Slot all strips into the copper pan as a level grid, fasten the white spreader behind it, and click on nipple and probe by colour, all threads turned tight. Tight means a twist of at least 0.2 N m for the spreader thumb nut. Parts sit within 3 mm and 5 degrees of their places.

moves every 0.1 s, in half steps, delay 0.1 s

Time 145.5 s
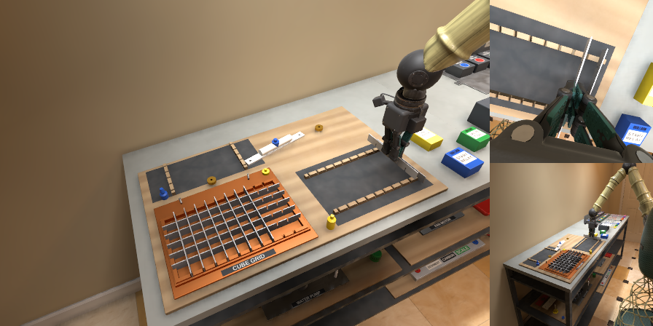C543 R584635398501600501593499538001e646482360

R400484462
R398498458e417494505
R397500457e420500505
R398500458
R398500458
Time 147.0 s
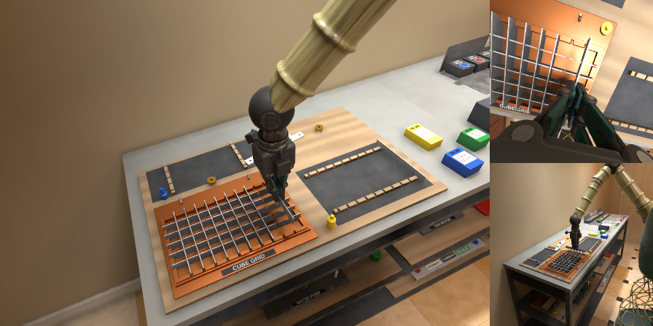C543 R504635367502600501593498538001e579485353

R482514494e481512502
R496504498498500501500e496504501
hold
hold
R500506500501500502500
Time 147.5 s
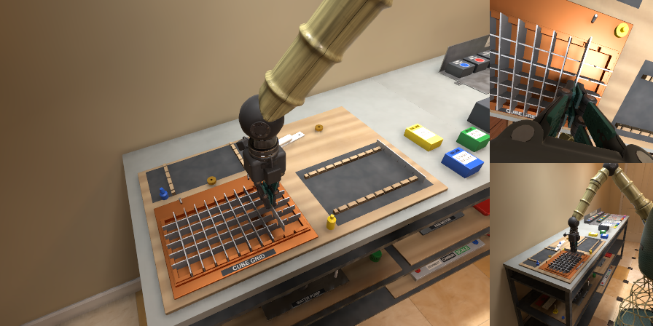C543 R501637366501600500593499538001e576487353

R500514500502500503500
R502526499504500502500
R502532499506500501500
R500524497504500502500
R499508496
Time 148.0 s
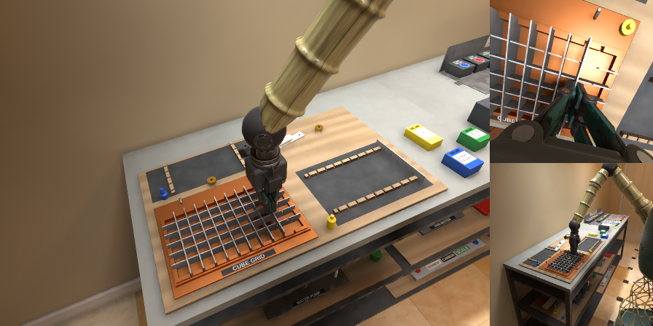C543 R501644366499600503593500538001e571488351

R502506499497500500500
R501512502493500498500
R498512501
hold
hold
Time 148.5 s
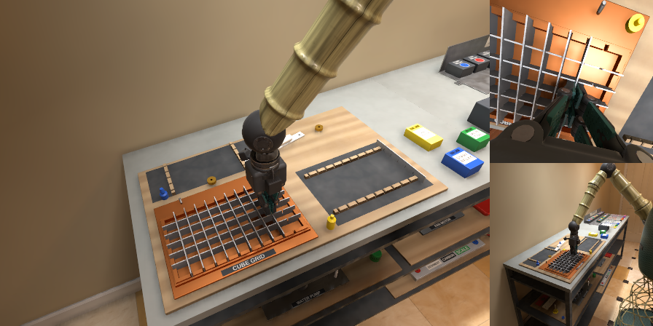C543 R502646366500600500593500538001e571490354

R500502500500500500510
R501502502500500500507
hold
hold
R499494498
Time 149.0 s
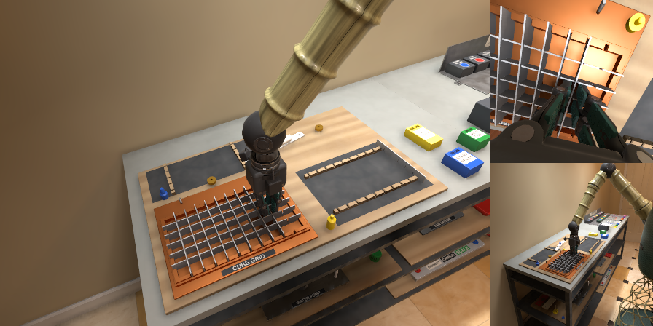C543 R502646366500600500592500538013e571491354

R500476500
R507456502e536478500
R536450513e559472507
R568460525e574470510
R587478536e580478513
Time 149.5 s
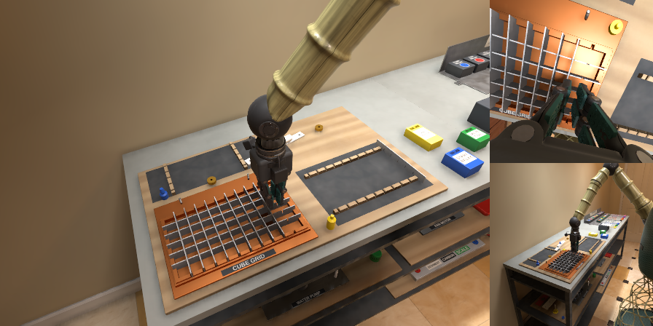C543 R507637368500600500593500538013e578486354

R592490539e576484516
R595498539e575488517
R597500538e575490517
R597500538500500497500e575494514
R598500540
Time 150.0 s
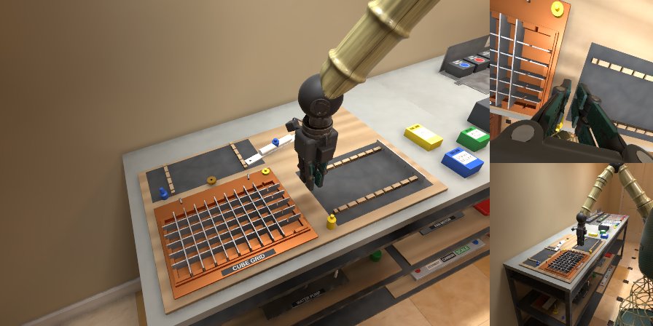C543 R533635378499600500592501538013e601481358

R596500541
R595498539
R597498538e582500507
R597500538e585504507
R595500539e581504502
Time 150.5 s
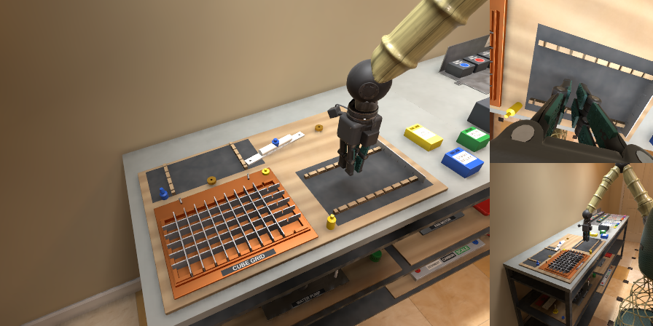C543 R562635390499600499592501538013e628481361

R595500539e580504498
R595500539e579506496
R595502539e575508494
R591508540e567510495
R581514535e554514498
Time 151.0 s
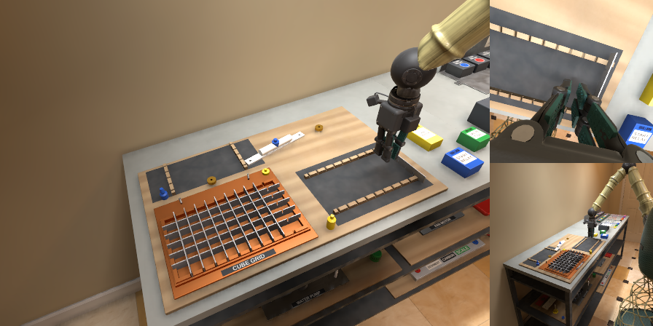C543 R586636399499600499592501538013e647483361

R558518525e531512504
R535520515e507508509
R515514506e495504507
Re493500501
R500498500
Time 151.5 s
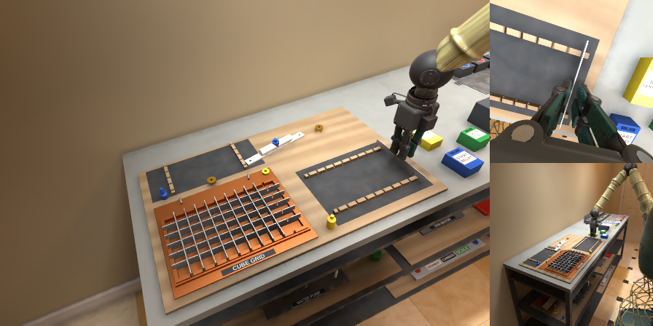C543 R597641403500600499592500538013e656487362

hold
hold
hold
R497500500
hold
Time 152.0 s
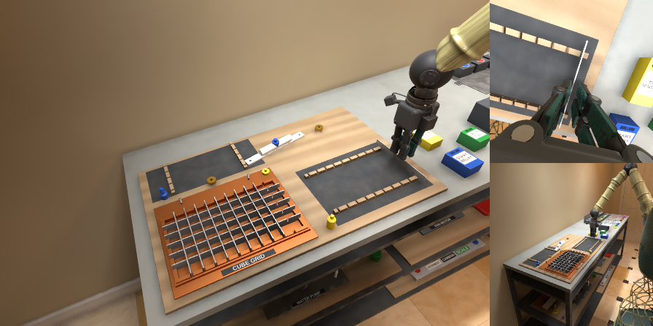C543 R597640404500600500592500538013e656486362

hold
hold
R499516498
R499532498502500499500
R499530498e479510519
R499518498e494510512
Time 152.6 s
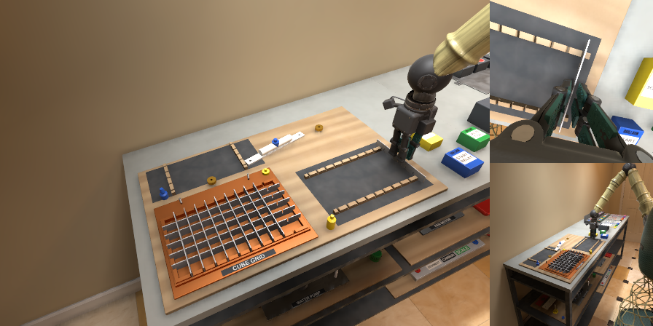C543 R597644404501600500592499538013e652487364

Re498504504
hold
hold
R499500498500500500487
hold
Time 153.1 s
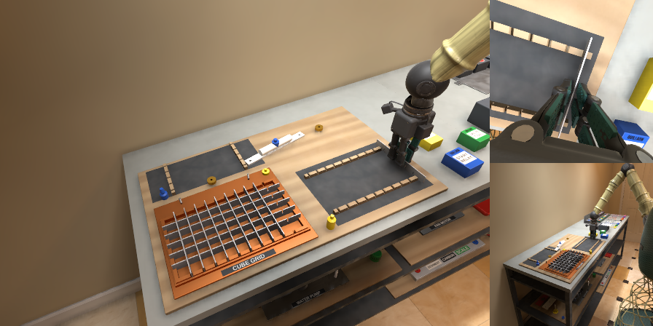C543 R597646403501600500592499538013e651488365

hold
hold
R499496498
R499474498
R495450497
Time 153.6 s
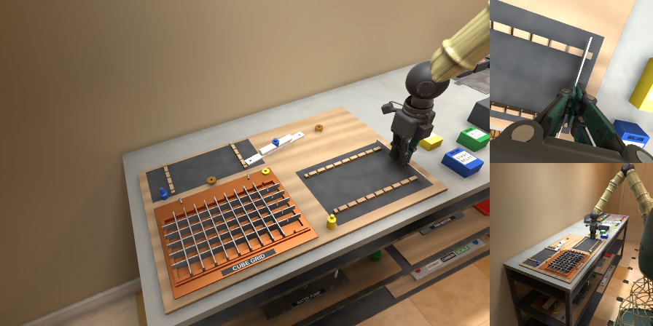C543 R597646403501600500592499538001e651488365

R468438485
R438442473e484474477
R413462464e454480490
R402486460
R399498460498500501500
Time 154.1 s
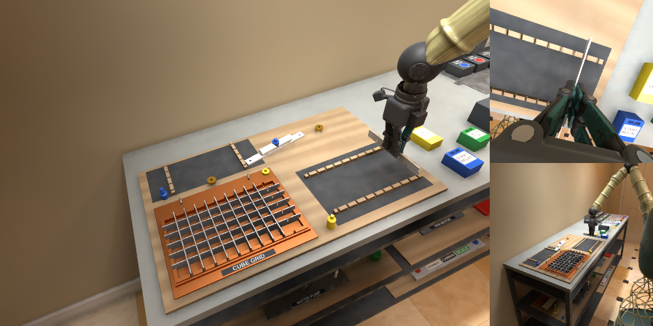C543 R582633397501600501592498538001e643481359

R396498460e418496506
R398498458e420498505
R397500457e419500501
R397500457
R395500458
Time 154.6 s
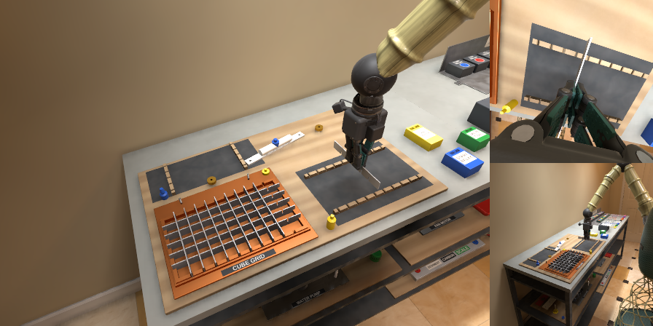C543 R554633387501600500593499538001e619479359

R396498460e419504495
R398500458e422508495
R396500460e421510491
R396502460e422512488
R399506460
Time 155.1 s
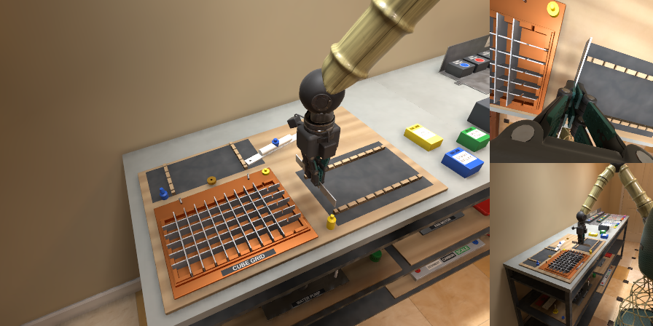C543 R526633376501600500593499538001e595481356

R410510464
R433518474
R459522484
R481514495
R496504498
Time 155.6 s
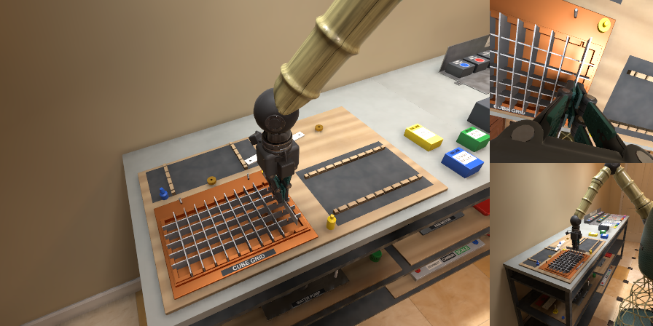C543 R508637369501600500593499538001e580485354

hold
hold
hold
hold
hold
hold
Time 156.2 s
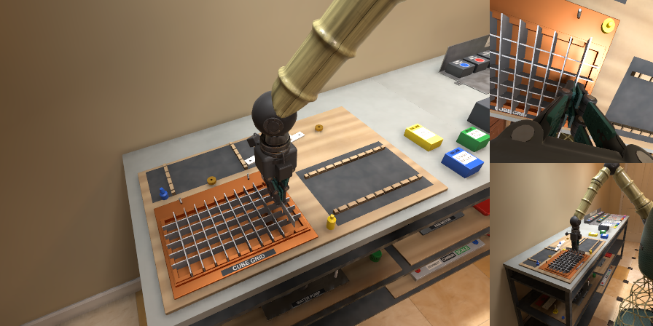C543 R508637369501600500593499538001e580485354

hold
R501506502
R501514502501500502500
R500526500502500503500e484508502
R502532499505500503500e475510497
R500524497e479506493
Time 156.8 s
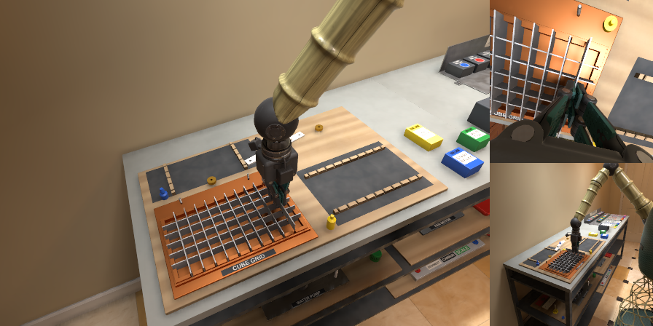C543 R508642369499600501593500538001e578486354

R502510496e489502496
R502508499496500498500e499510511
R498512501493500498500e504518525
R498512501e503516520
Re502504506
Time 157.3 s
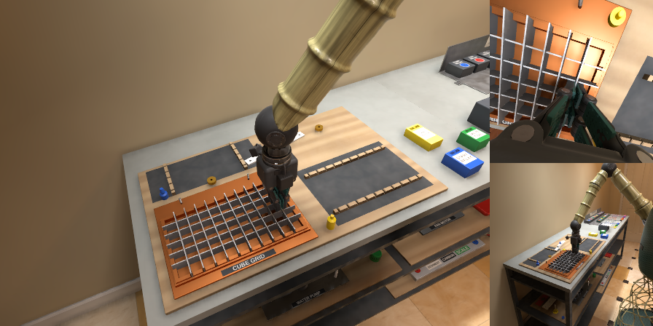C543 R508645369500600500593500538001e576489357

hold
hold
R500502500500500500510
R500502500500500500507
hold
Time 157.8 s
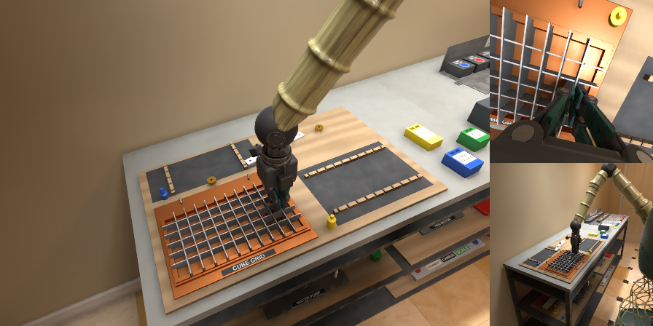C543 R508646369500600500593500538016e576490357

hold
R502494499
R501474502
R500454510500506500500
R502450542500528500500
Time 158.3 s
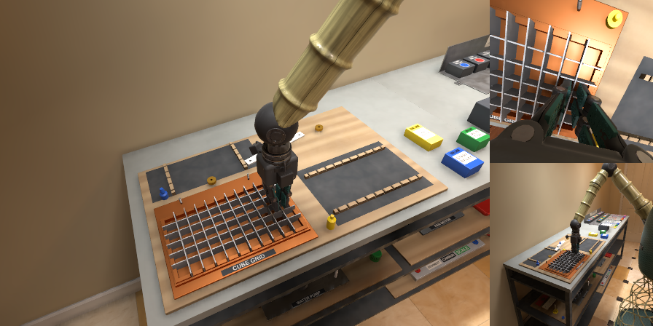C543 R508641370500600500593500536013e580487356

R504460576499550498523
R503478600499562498500
R503494607500566500500e497514515
R505500609502568499500e490520516
R505500609502570499500e483522514
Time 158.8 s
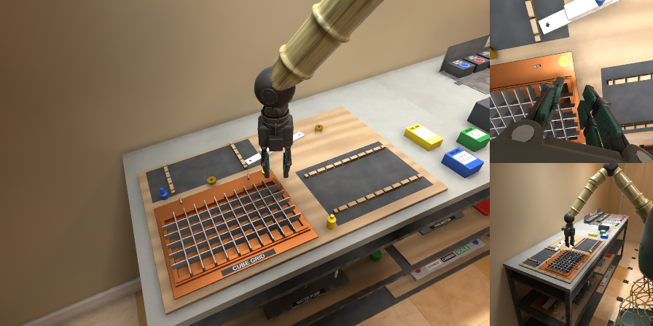C543 R509635393500600499599500487036e582487358

R505500609502568499500e478524515
R503500607503568500500
R505502603501566502500
R505504596501560502500
R504508573502546499500
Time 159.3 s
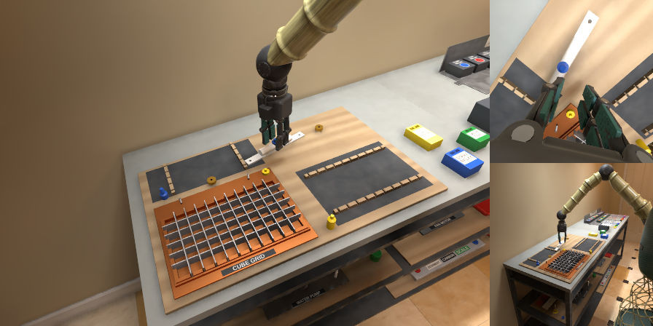C543 R511636424500600499567499426036e576497364

R500510548502530499500
R499506521503516500500
hold
hold
hold
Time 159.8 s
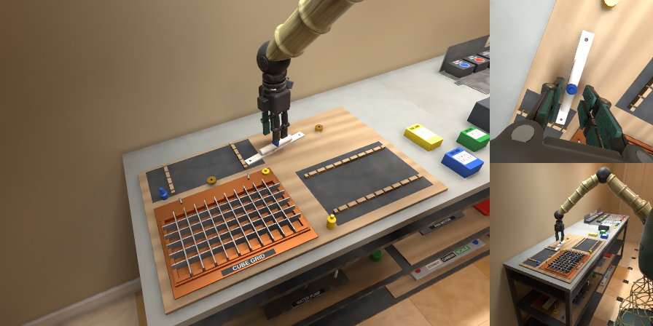C543 R512637431500600500555500417036e573500365

hold
R500500500
R500510500
R502526499499500498500e497516512
R500540497
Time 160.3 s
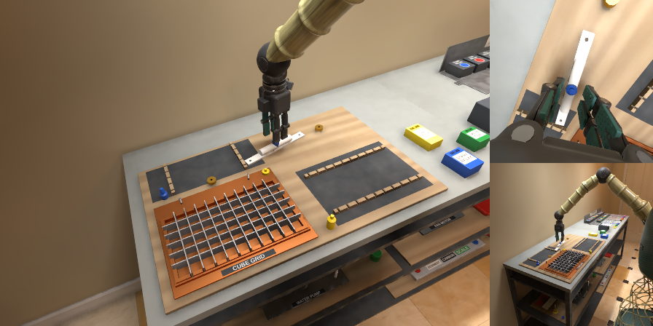C543 R512639431500600500556500417036e572500365

R499542498
R499534498
R499522498
R500510500
R500504500
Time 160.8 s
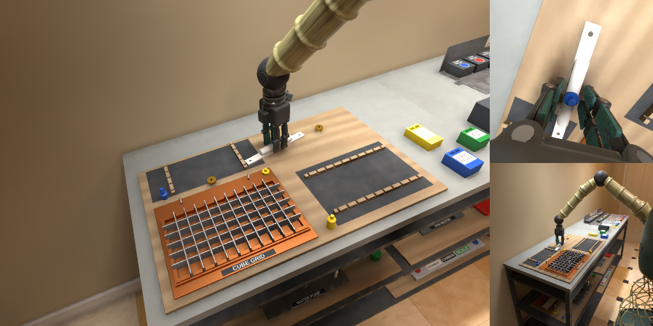C543 R512648431501600500556499417036e570506368

hold
R500500497500500500464
hold
hold
hold
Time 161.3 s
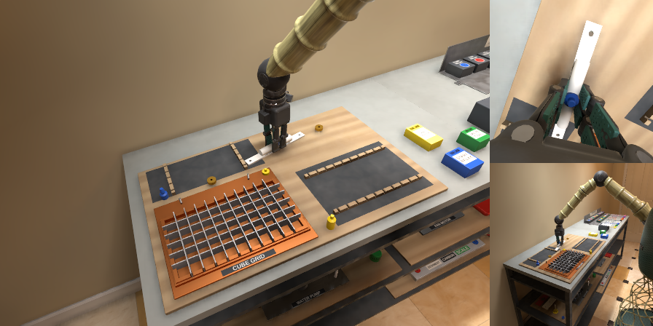C543 R512648431501600500556499417020e570506368

R500494500
R499474498
R491454492
R470448468500504500500
R444458442500508500500e472474458
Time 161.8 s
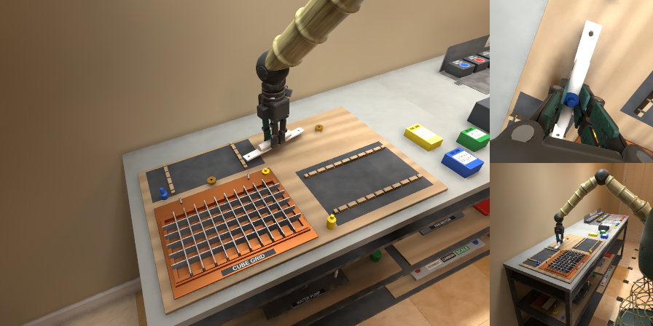C543 R509640428501600499555499416020e569501364

R426476429502508499500e455482454
R422492424500510500500e446492451
R422500421498510501500e443498451
R423500423500510500500e445500450
R422498424500510500500
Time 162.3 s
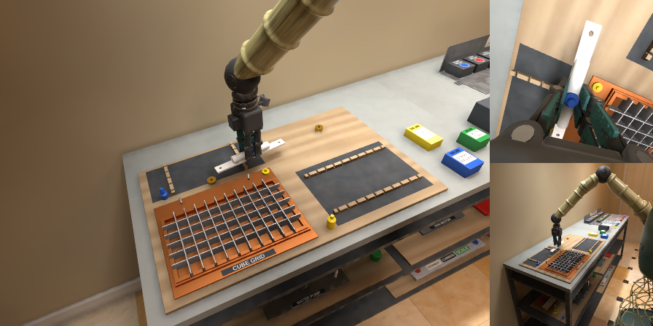C543 R488637408501600500547500412020e555498350

R421498423498510501500
R426500426500510500500
R432502431500510500500
R446502445e470508468
R464502465500504503500
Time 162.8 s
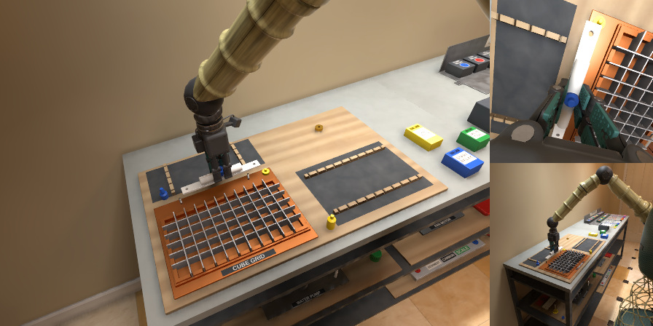C543 R470638391502600500539500408020e543500338

R482502484
hold
hold
hold
R503500500499500498500
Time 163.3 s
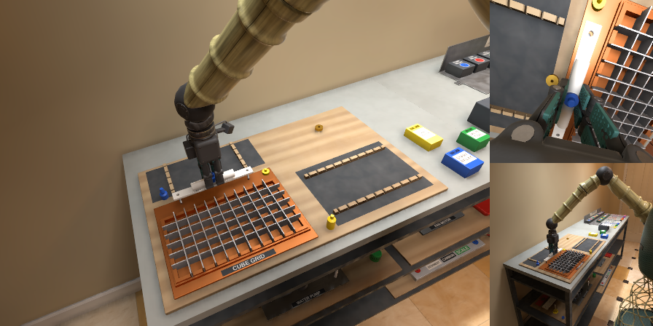C543 R466638387500600500538500407020e540501336

R503502500
R501506502
R500508500
R500510500
R500512500502500499500
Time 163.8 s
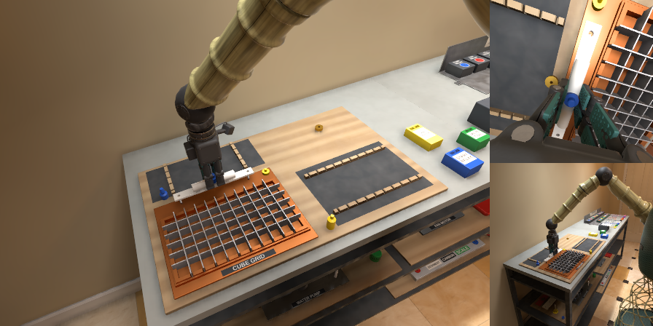C543 R467640388501600499538499407020e540502337

R500510500
hold
hold
hold
hold
R499510498
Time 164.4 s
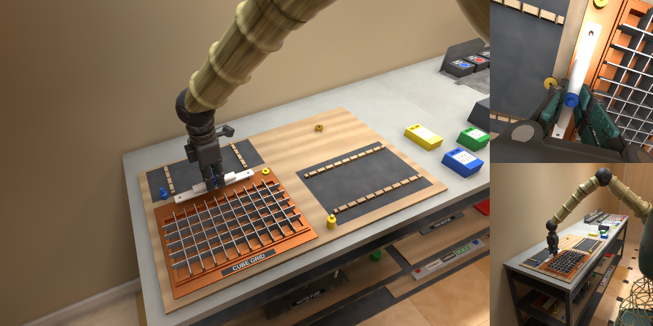C543 R467641388501600500538500407020e539503336

R500520497
R502522499
R500518500
R500510500
hold
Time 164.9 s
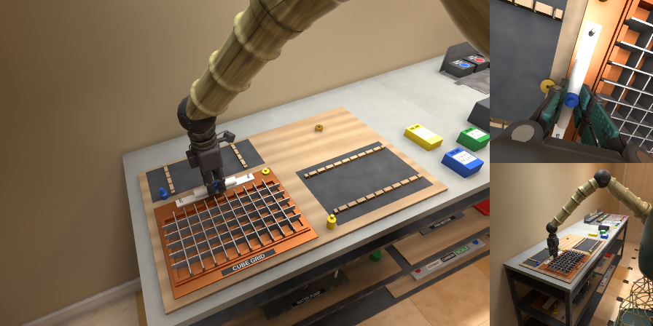C543 R467646388501600500538500407020e537505337

hold
hold
hold
R500500500500500500511
hold
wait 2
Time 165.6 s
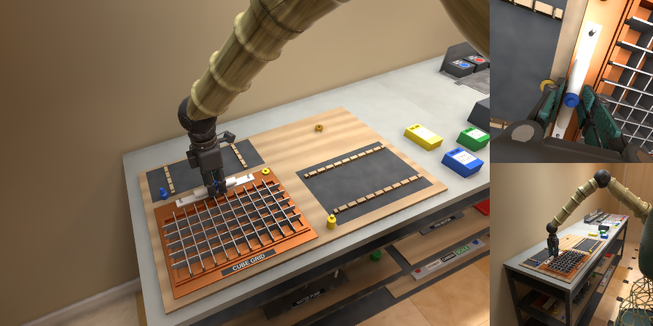C543 R467646388501600500538500407032e537505337

R500488500
R500466500
R509440505500492500500
R522424515500480500500e549456510
R545432534500462500508
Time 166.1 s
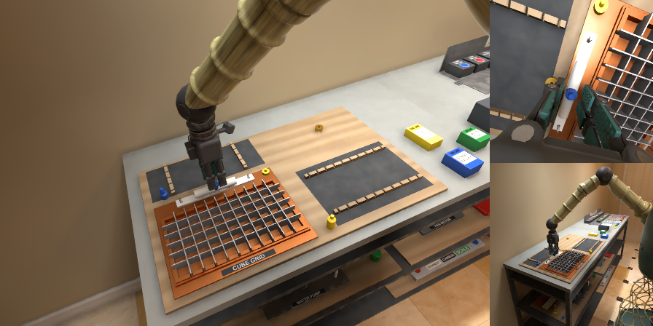C543 R469635389501600500544500410032e543499337

R565458553500440500500
R578484563499428498500
R582496565499424498500e593494585
R584498564500424500500e597500584
R584498564500424500500e598506578
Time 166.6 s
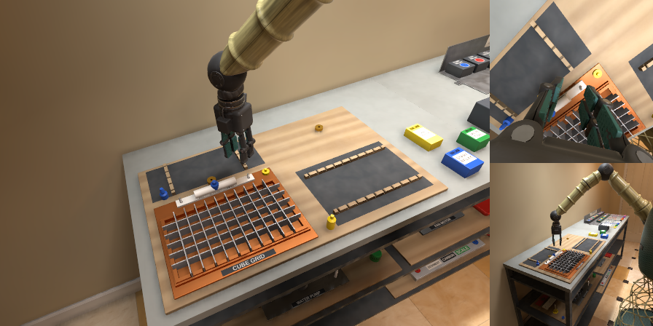C543 R487629403501600500586499450040e562494352

R583500562500424500500
R582500565500424500500
R582500565500424500500
R584500564500424500500e603526562
R583500562502424499500e604532558
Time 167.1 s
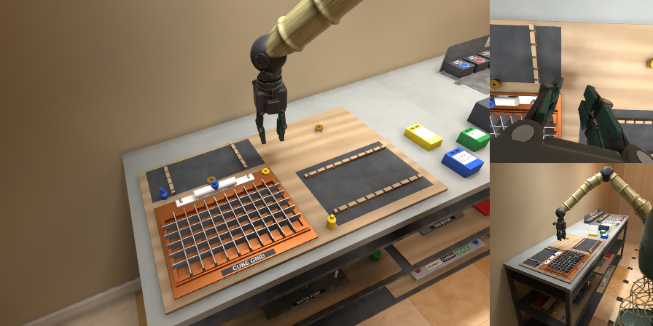C543 R513629422500600500596500527040e596499374

R582498565502424499500
R582498565500422500500
R583500562500424500500
R583506562502424499500e594546538
R580514562502424499500e587552536
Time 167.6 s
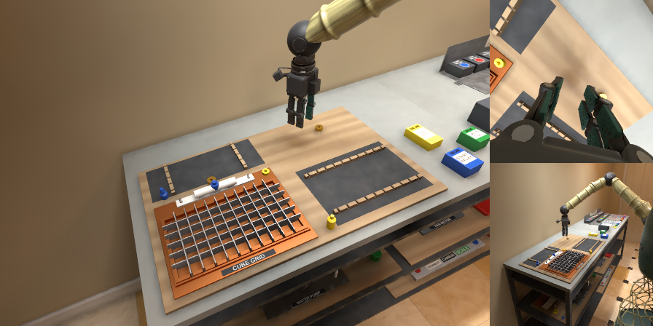C543 R533630438500600500559500580040e618507385

R573532557500432500500e569554532
R560552547500444500500e549556530
R540558532502462499500e526546523
R520550515502482499500e505532516
R504530502502494499500
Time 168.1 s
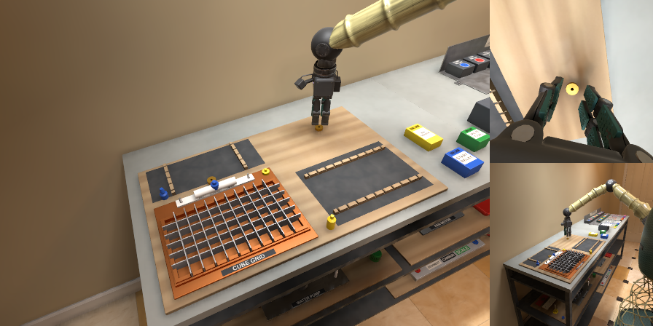C543 R549641450500600500512500599040e636522393

R499512498
hold
hold
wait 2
R498498497
hold
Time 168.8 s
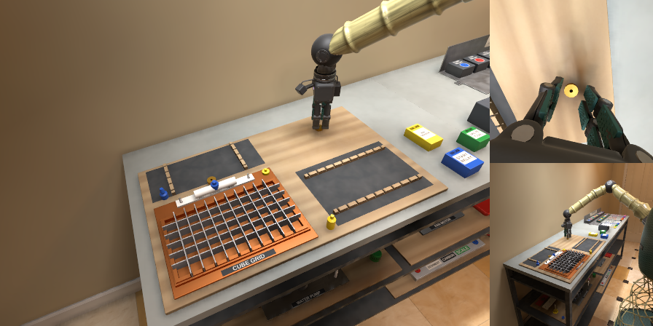C543 R550644451501600500511500599040e635524394

hold
R500498497
hold
hold
R499512498
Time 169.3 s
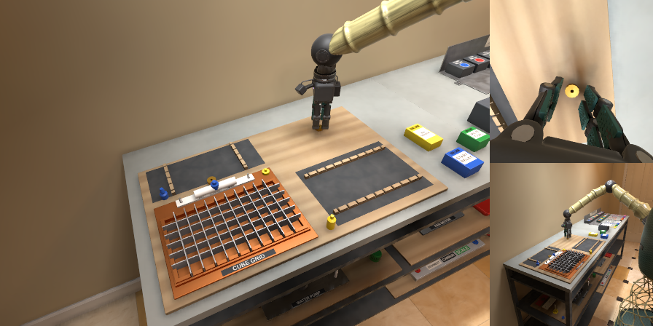C543 R549644450501600500511500599040e635523394

R499524498
R499524498
R500514500500500500460
R499506498
R499500498
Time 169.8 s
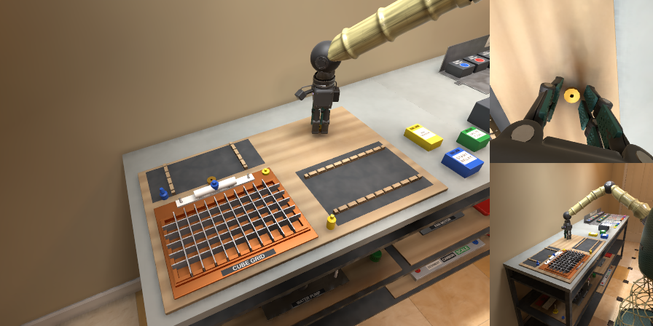C543 R549649450501600500511500599033e633525395

hold
R499494498500498500500
R495478494500492500500
R486460486500482500500
R465454466500458500500e505488493
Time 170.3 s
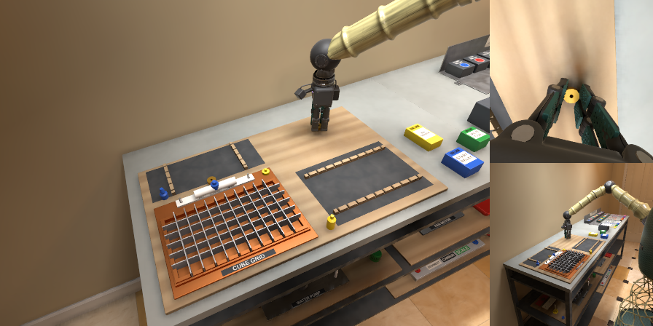C543 R548645449500600500504500600023e634523394

R443460448500432500500e496496498
R430474438500416500500e481502502
R427486433500410500500e472506504
R427494430500408500500e467510506
R427496430498406501500e463514509
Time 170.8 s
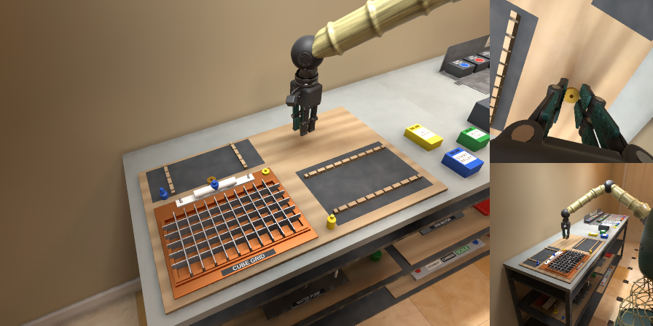C543 R532638435501600500440500580023e630523394

R427500430498406501500e458516508
R425500432498406501500e457516506
R424500430500404500500e453516505
R425498432500406500500e450516504
R427498430498406501500e448516503
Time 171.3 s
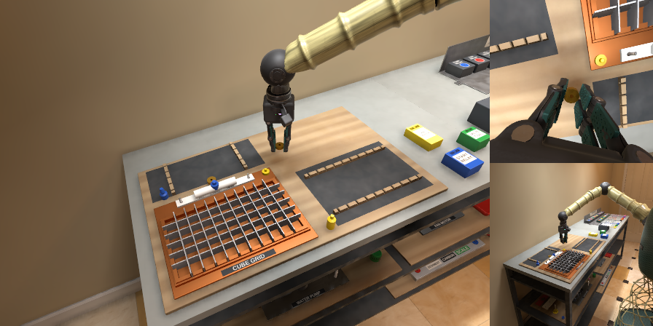C543 R509638414501600500400501493023e615528396

R428500432498408501500e447518501
R431500435498412501500e446520499
R436500441498418501500e450518499
R451502455501436502500e460514498
R468504469501458502500
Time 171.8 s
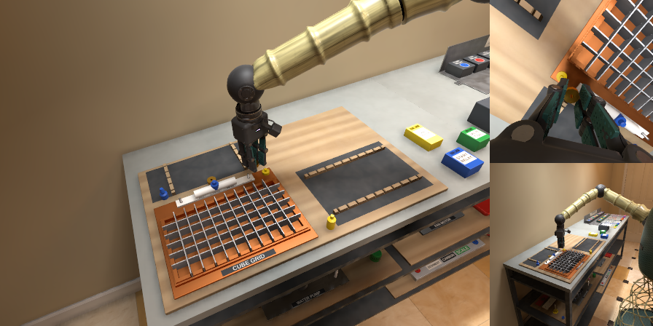C543 R493638399501600500430501428023e603531396

R485502484498480501500
R495500497498494501500
hold
hold
R498500497
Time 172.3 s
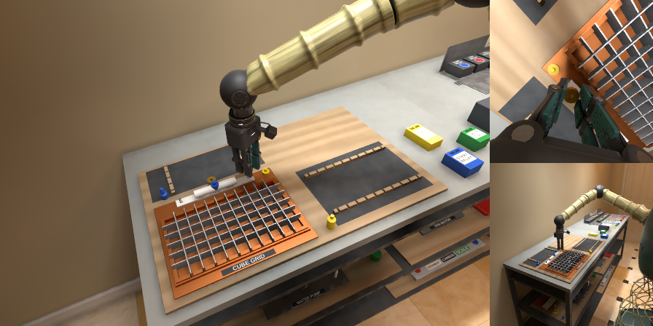C543 R489639397500600500441500419023e599533396

R496504498
R498506497
R499508498
R500510500
R500512500
